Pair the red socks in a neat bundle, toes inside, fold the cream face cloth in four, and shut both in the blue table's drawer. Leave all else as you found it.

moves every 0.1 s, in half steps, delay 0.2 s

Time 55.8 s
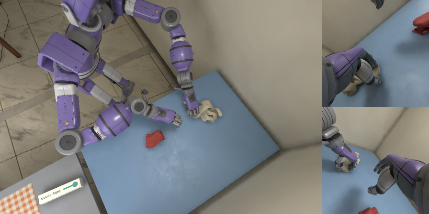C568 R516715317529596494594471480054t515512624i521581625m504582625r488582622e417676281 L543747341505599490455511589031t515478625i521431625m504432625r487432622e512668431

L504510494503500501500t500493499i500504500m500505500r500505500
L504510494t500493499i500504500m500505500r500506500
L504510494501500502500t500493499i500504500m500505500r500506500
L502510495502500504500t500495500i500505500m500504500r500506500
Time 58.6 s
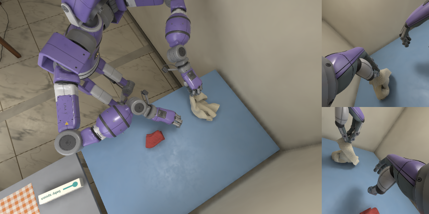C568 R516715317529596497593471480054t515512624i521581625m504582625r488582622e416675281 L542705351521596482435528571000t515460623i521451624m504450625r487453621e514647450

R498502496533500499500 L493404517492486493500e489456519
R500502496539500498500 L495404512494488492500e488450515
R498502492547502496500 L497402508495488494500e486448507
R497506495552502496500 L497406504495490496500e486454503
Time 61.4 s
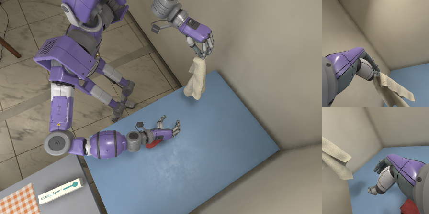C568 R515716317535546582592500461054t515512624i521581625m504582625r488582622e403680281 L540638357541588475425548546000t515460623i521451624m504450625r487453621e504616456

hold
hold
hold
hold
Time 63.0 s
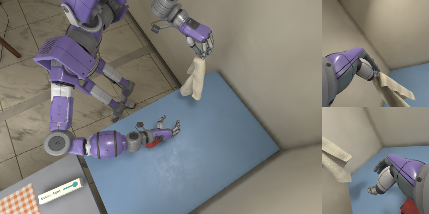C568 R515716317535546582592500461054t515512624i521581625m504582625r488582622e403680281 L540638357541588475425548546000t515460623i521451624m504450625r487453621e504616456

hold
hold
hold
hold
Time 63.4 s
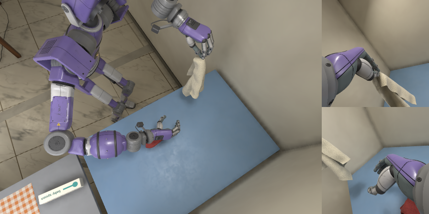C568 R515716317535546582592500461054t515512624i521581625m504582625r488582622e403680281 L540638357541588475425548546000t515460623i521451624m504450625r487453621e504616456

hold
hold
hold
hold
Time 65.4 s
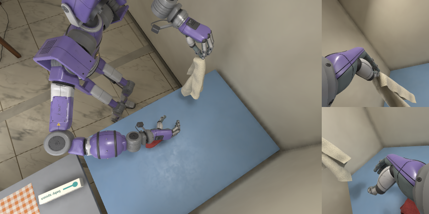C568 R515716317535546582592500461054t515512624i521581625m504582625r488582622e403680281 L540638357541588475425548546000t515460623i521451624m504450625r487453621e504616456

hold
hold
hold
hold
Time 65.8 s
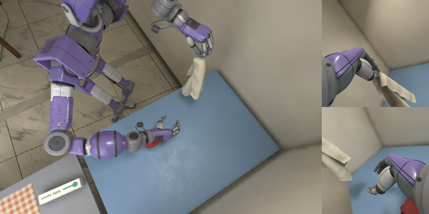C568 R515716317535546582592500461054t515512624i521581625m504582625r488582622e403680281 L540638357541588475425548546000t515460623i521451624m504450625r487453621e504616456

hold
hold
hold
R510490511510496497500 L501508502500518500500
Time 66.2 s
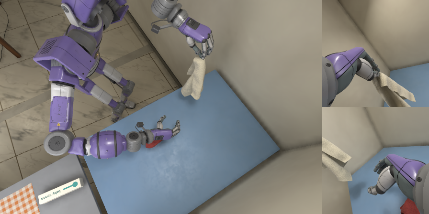C568 R515716317535546582592500461054t515512624i521581625m504582625r488582622e403680281 L540638357541588475425548546000t515460623i521451624m504450625r487453621e504616456

R522480520517492494500 L501514502500536500500e508526541
R528476528521490494500 L505520504500544500500e508532550
R527474527521492494500 L505520504500544500500
R526476525521492492500 L504520503501544502500
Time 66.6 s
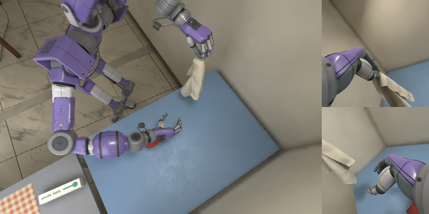C568 R518712321532536588594501465054t515512624i521581625m504582625r488582622e407685283 L540641357535588467436548560000t515460623i521451624m504450625r487453621e505621463

R527478527521492492500 L503518501498546501500
R527476527521490494500 L504520503498544501500
R527476527521490494500 L505520504500544500500
R527476527521492494500 L504518503500544500500
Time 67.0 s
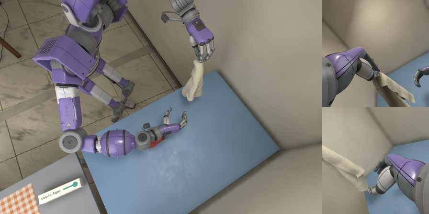C568 R524707327528521594596501471054t515512624i521581625m504582625r488582622e413692287 L540645357522588458458548577000t515460623i521451624m504450625r487453621e507628469

R524478526520492494500 L503518501500542500500
R514486515512496496500 L502512499500526500500
R505496506505498497500
hold
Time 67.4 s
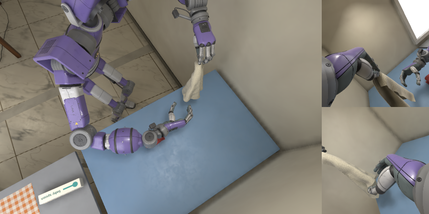C568 R528702332523508597597500477054t515512624i521581625m504582625r488582622e419698291 L541648357510588453480548586000t515460623i521451624m504450625r487453621e510637468

hold
hold
hold
hold
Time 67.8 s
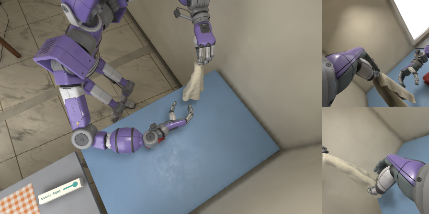C568 R528702332523507597597500477054t515512624i521581625m504582625r488582622e419698291 L540648357510588453481548586000t515460623i521451624m504450625r487453621e510637468

hold
hold
hold
hold
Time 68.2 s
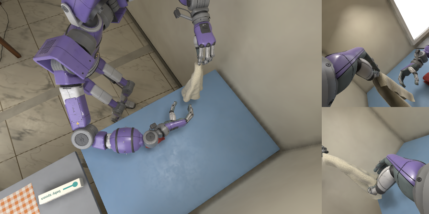C568 R528702332523507597597500477054t515512624i521581625m504582625r488582622e419698291 L540648357510588453481548586000t515460623i521451624m504450625r487453621e510637468

hold
hold
hold
hold
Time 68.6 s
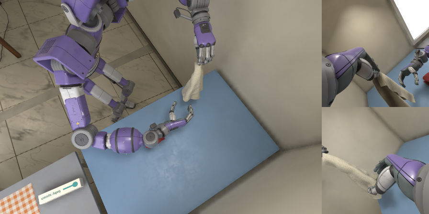C568 R528702332523507597597500477054t515512624i521581625m504582625r488582622e419698291 L540648357510588453481548586000t515460623i521451624m504450625r487453621e510637468

hold
hold
R511506517t500501500i500499500m500499500r500499500
R521510536
R521510550
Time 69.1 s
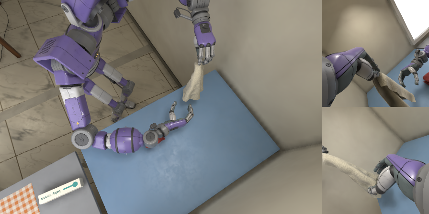C568 R528702332523507597597500477054t515512624i521581625m504582625r488582622e420698292 L540648357510588453481548586000t515460623i521451624m504450625r487453621e510637468

R516506548e516502505
R511504548e515500503
R510502542
R507502528
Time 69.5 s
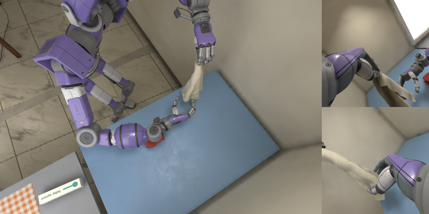C568 R532704340523507597597500477053t515513624i521581625m504581625r488581622e423700294 L540648357510588453481548586000t515460623i521451624m504450625r487453621e510637468

hold
hold
Rt500503500i500497500m500497500r500497500
Rt500505500i500495500m500495500r500495500
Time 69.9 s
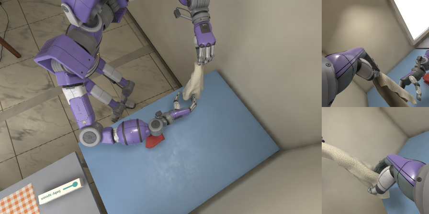C568 R533704346523507597597500477053t515513624i521581625m504581625r488581622e425700295 L540648357510588453481548586000t515460623i521451624m504450625r487453621e510637468

Rm500495500r500495500
Rt500504500i500495500m500495500r500495500
Rt500504500i500495500m500495500r500495500
Rt500504500m500495500r500495500
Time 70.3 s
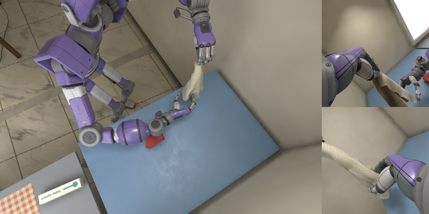C568 R533704346523507597597500477044t515517624i521576625m504576625r488576622e425700295 L540648357510588453481548586000t515460623i521451624m504450625r487453621e510637468

Rt500504500i500496500m500495500r500495500
Rt500504500i500496500m500495500r500495500
Rt500504500i500496500m500495500r500495500
Rt500504500i500496500m500495500r500495500
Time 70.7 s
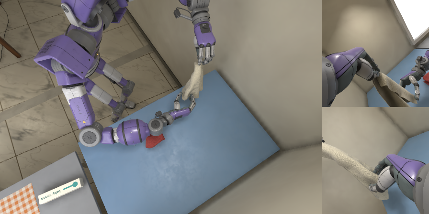C568 R533704346523507597597500477035t515521624i521571625m504570625r488571622e425700295 L540648357510588453481548586000t515460623i521451624m504450625r487453621e510637468

Rt500504500i500496500m500495500r500495500
Rt500504500i500496500m500495500r500495500
Rt500504500i500496500m500495500r500495500
Rt499505500i500496500m500495500r500495500
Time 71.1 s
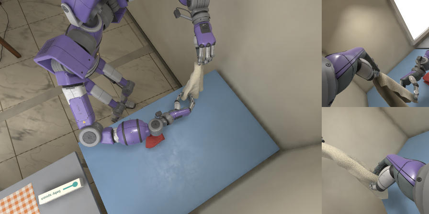C568 R533704346523507597597500477024t515526624i521566625m504564625r488565622e425700295 L540648357510588453481548586000t515460623i521451624m504450625r487453621e510637468

Rt499505500i500496500m500495500r500495500
Rt500505500i500496500m500495500r500495500
Rt500505500i500495500m500495500r500495500
Rt500505500i500495500m500495500r500495500
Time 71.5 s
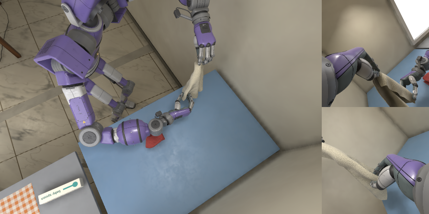C568 R533704346523507597597500477013t515531624i521561625m504558625r488558622e425700294 L540648357510588453481548586000t515460623i521451624m504450625r487453621e510637468

Rt500505500i500495500m500495500r500495500
Rt500505500i500495500m500494500r500495500
Rt500505500i500495500m500494500r500495500
Rt500507499i500494499
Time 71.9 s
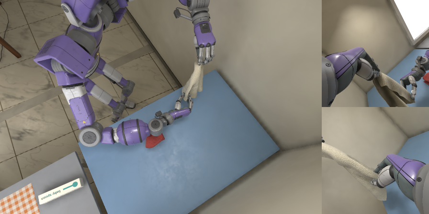C568 R533704346523507597597500477002t515537625i521556625m504552626r488552622e425700294 L540648357510588453481548586000t515460623i521451624m504450625r487453621e510637468

Rt500504499i500493498
Rt501509498i499496499m501495498
Rt501514496i499494498m501494497
Rt502520493i499491496m501492495
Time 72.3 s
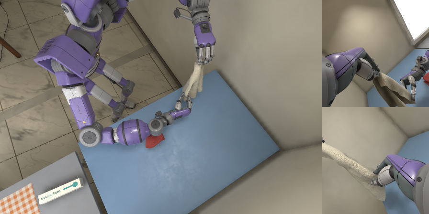C568 R533704346523507597597500477000t515535626i522552626m503550628r488547622e425700294 L540648357510588453481548586000t515460623i521451624m504450625r487453621e510637468

Rt502521493i499490496
hold
hold
hold
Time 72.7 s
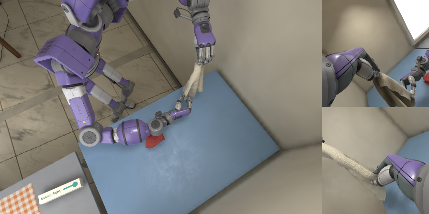C568 R533704346523507597597500477000t516538625i521552626m504549626r488547622e425700294 L540648357510588453481548586000t515460623i521451624m504450625r487453621e510637468

hold
hold
hold
hold
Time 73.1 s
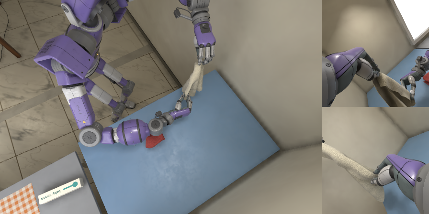C568 R533704346523507597597500477000t515538625i521552626m504549626r488547622e425700294 L540648357510588453481548586000t515460623i521451624m504450625r487453621e510637468

hold
hold
hold
hold
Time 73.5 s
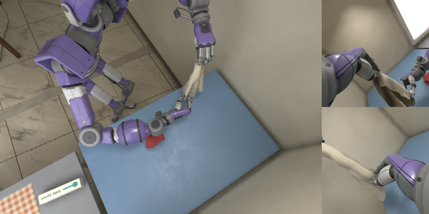C568 R533704346523507597597500477000t515538625i521552626m504549626r488547622e425700294 L540648357510588453481548586000t515460623i521451624m504450625r487453621e510637468

hold
hold
hold
hold
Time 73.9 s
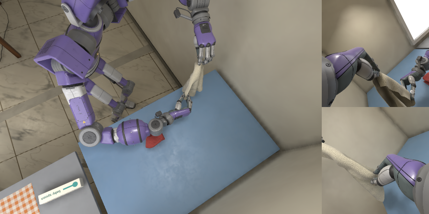C568 R533704346523507597597500477000t515538625i521552626m504549626r488547622e425700294 L540648357510588453481548586000t515460623i521451624m504450625r487453621e510637468

hold
hold
hold
hold
hold
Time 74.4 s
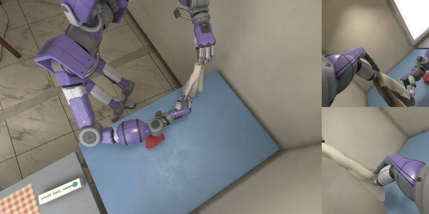C568 R533704346523507597597500477000t515538625i521552626m504549626r488547622e425700294 L540648357510588453481548586000t515460623i521451624m504450625r487453621e510637468

hold
R490490480472502503500 L498520514505482504500
R480480461446504505500 L496542527509462509500
R475470447435506504500 L490550534512454510500e477456530
R475476450435504504500 L491550531512454510500
R478474453435504504500 L495550530510454511500
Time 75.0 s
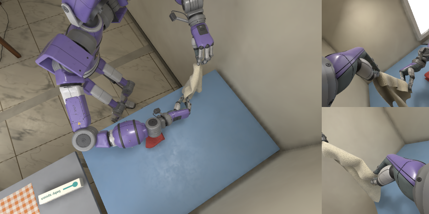C568 R531703341524530592597496476000t515538625i521552626m504549626r488547622e424690288 L540654361514590459464543583000t515460623i521451624m504450625r487453621e508634471

R481474458437504505500 L496552527510454511500
R482472464439504504500 L493552522510456511500
R485472470439504504500 L492554515510456511500
R485472476444504504500 L492554511512458510500e509490464
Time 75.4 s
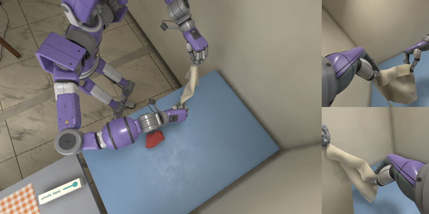C568 R526699331525569568596488476000t516538625i521552626m504549626r488547622e420669280 L539665368519594472436534569000t515460623i521451624m504450625r487453621e506630474

R488470481444504504500 L491556509512460510500
R489470483445504503500 L490554507509462509500
R490472485445504503500 L491556505509462509500
R488472486445504503500 L491556505511460508500
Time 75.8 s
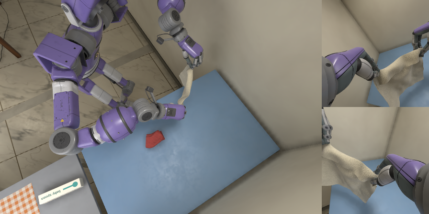C568 R523693324525592530596481480000t516538625i521552626m504549626r488547622e421661279 L537678371518597486415523547000t515460623i521451624m504449625r487453621e508629465

R489474488448502504500 L491554505511462508500e510504445
R494484492468502503500 L495534503505476506500e504498464
L498512501e501498488
R500500500498500501500 Le500500496
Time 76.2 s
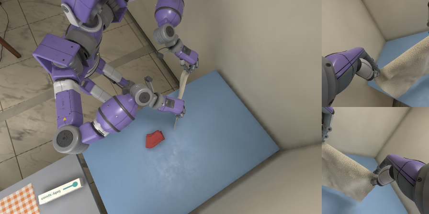C568 R521688320524597498596476485000t516538625i521552626m504549626r488547622e425659279 L535688372515599495405516527000t515459623i521451624m504449625r487453621e510631456

hold
hold
hold
hold
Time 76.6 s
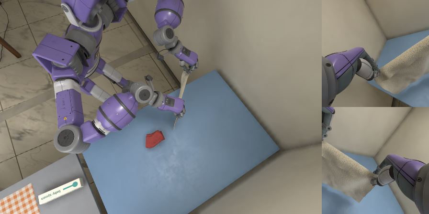C568 R521688320523597496596477485000t516538625i521552626m504549626r488547622e426658280 L535688372515599496405516525000t515459623i521451624m504449625r487453621e510630455

R518528495500500496500 L518528495498500492500
R537554490499500489500 L537556490495500482500
R557562484497500486500e520530508 L555562485494500474500
R569550481498500483500e525526510 L567550482492500471500
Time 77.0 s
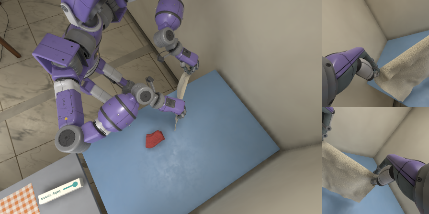C568 R525693319526596496595473485000t516538625i521552626m504549626r488547622e427661280 L539694371521598495406521525000t515459623i521451625m504449625r487453621e512634454

R577548479498500483500e537528515 L575548480491500469500
R579548478497500486500 L577550479492500471500
R579556480497500490500 L578556481494500476500e507552470
R577560479499500494500 L575562480495502482500e504550469
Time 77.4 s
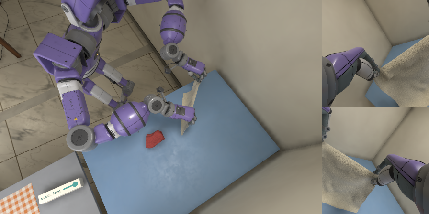C568 R538703315535593495592464486000t516538625i521552626m504549626r488547622e432665282 L552703367538592490411540524000t515459623i521451625m504449625r487453621e513642450

R573568481 L571568482496502488500e502558465
R569576481 L568576483496500493500e500562460
R565578482 L565580482e495564460
R561580482 L561582482e491564455
